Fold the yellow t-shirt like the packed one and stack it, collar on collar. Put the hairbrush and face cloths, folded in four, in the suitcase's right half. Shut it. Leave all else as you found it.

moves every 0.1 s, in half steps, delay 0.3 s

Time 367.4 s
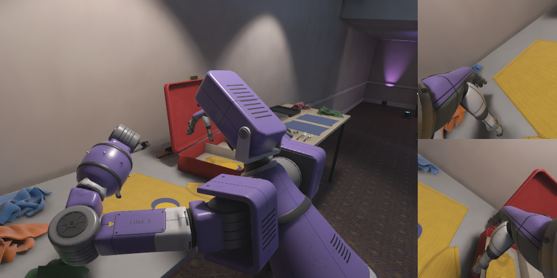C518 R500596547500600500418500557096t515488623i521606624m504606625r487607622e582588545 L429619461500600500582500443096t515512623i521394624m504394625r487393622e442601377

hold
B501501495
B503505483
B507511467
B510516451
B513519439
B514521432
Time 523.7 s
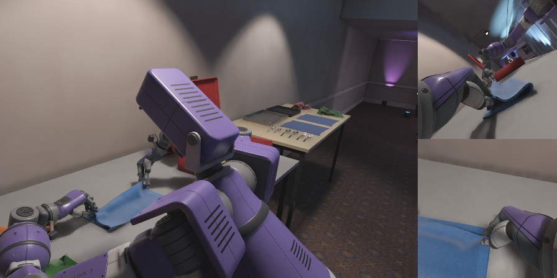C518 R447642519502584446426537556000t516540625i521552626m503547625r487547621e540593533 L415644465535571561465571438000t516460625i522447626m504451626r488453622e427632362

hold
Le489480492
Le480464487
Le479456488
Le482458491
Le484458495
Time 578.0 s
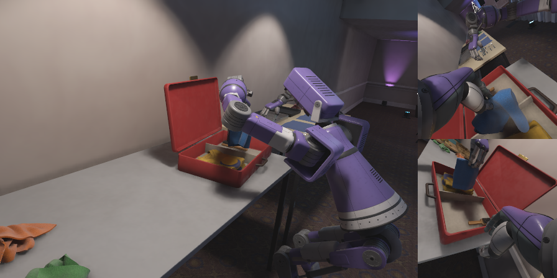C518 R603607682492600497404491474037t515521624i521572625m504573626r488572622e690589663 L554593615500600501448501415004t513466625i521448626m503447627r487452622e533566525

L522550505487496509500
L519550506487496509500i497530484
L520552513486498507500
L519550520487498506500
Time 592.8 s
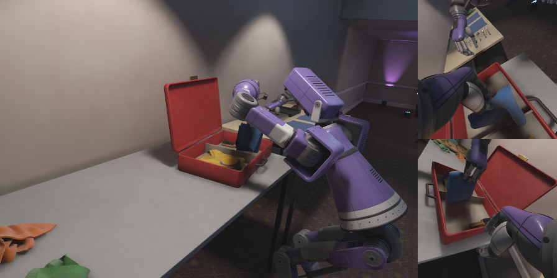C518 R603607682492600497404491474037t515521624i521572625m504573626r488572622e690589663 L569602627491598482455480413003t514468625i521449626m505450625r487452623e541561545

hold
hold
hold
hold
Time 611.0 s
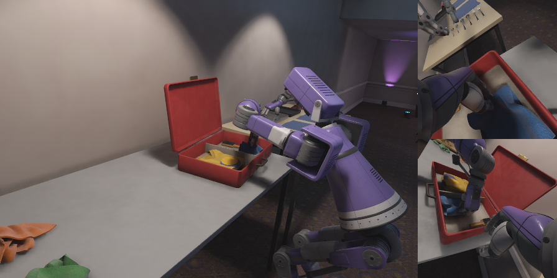C518 R603607682492600497404491474037t515521624i521572625m504573626r488572622e690589663 L576633643487596475456472415003t514468625i522449626m505450626r487452622e548577567

L482432460509500496500e478470446
L482436458507500496500
L479436457508500494500
L479434457508500494500
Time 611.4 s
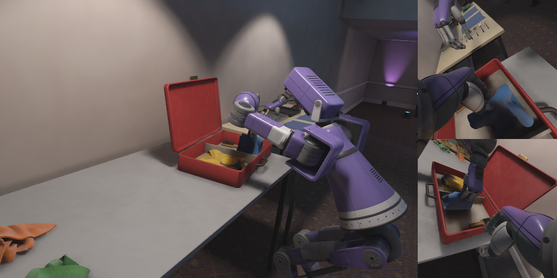C518 R603607682492600497404491474037t515521624i521572625m504573626r488572622e690589662 L573618636491598482455480413003t514467625i522449626m505450626r487452622e542571556

L479436457509500496500
L479438457507502496500e489482450
L474444452508502494500
L470460443508500494500
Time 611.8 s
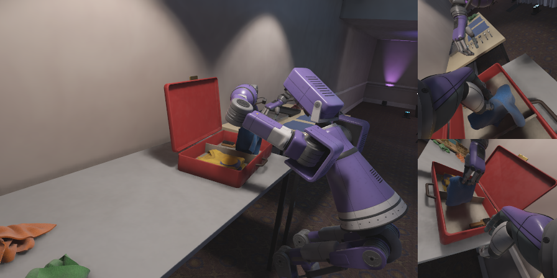C518 R603607682492600497404491474037t515521624i521572625m504573626r488572622e690589663 L569604627494599489454487412003t514467625i522449626m505450626r487452623e538567544

L466482434509500496500
L466492434507500496500
L470498439505500496500e488516430
L477500453503500496500
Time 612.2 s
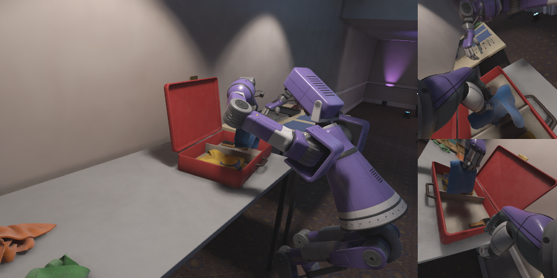C518 R603607682492600497404491474037t515521624i521572625m504573626r488572622e690589663 L563594616497600495454495412003t514467625i522449626m505450626r487452623e534565532

L481500467504500498500
L490500485
L497500495
hold
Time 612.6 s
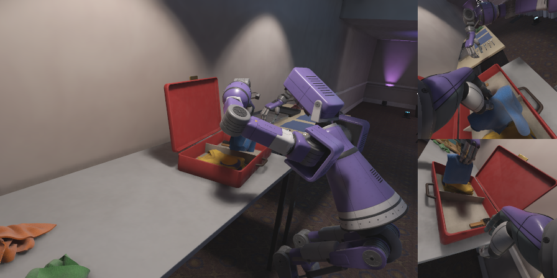C518 R603607682492600497404491474037t515521624i521572625m504573626r488572622e690589663 L557594605500600500454499411003t514467625i522449626m505450626r487452623e531569517

hold
L502510504496500502500
L504522507491500504500
L507534514486500507500
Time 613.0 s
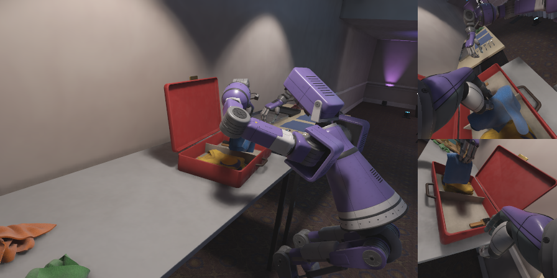C518 R603607682492600497404491474037t515521624i521572625m504573626r488572622e690589663 L556594603500600500454500411003t514467625i522449626m505450626r487452623e531570515

L511538522482500509500
L516538528480500510500
L518534536481500511500e514482564
L519532538481500511500e517482565
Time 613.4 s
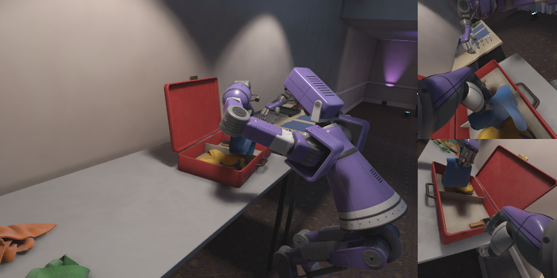C518 R603607682492600497404491474037t515521624i521572625m504573626r488572622e690589663 L557599605496600493454492412003t514467625i522449626m505450626r487452623e531570518

L520528537481500511500e519486566
L521528539480500510500e524488571
L521528539482500509500e526492572
L519528539483500511500e530492570
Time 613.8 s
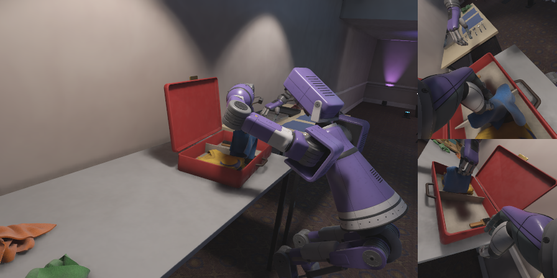C518 R603607682492600497404491474037t515521624i521572625m504573626r488572622e690589663 L561606612489597478455476414003t514467625i522449626m505450626r487452622e534567531

L519530538485500510500e531496567
L520530537486500507500e530502561
L519532535486500507500e532506560
L519532535487500509500
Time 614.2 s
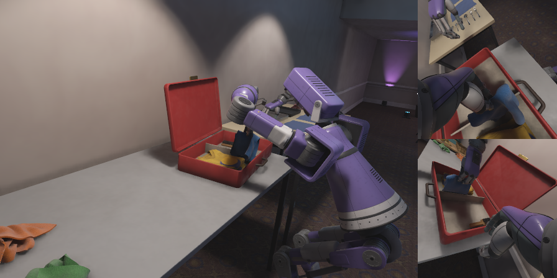C518 R603607682492600497404491474037t515521624i521572625m504573626r488572622e690589663 L565612620482592465457461418003t514468625i522450626m505450626r488452622e539565546

L519532535488500508500
L518532536489500505500
L517532534489500505500
L518532531491500504500
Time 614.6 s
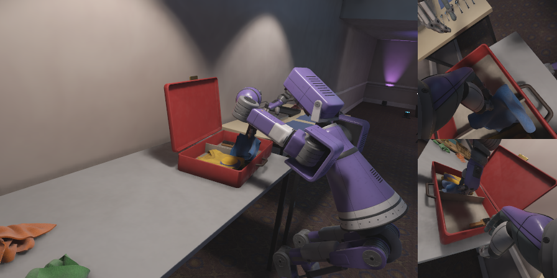C518 R603607682492600497404491474037t515521624i521572625m504573626r488572622e690589663 L569619627477587456460450423003t514468625i522450626m505450625r488452622e546566559

L516528528494500505500
L510522520495500504500
L507518514495502503500
L504510507
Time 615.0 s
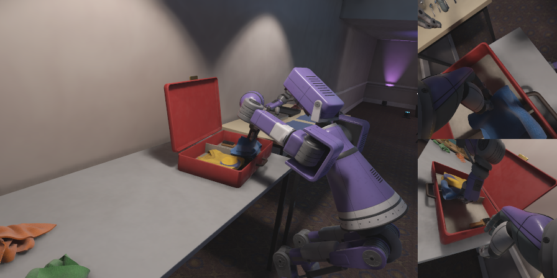C518 R603607682492600497404491474037t515521624i521572625m504573626r488572622e690589663 L572625634475583450462444427003t514468625i522450626m505450625r488452622e553570569

L501502502501500502500
hold
L500500500500500500500
hold
